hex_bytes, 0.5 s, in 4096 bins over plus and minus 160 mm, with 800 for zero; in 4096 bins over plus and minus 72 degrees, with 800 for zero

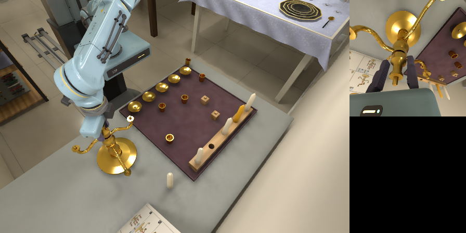R -205 494 313, 0 100 0, 6 0 100, 41. Camera 684, 2 82 58, 100 -2 0

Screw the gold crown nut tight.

8D17A38027F97F42126F9
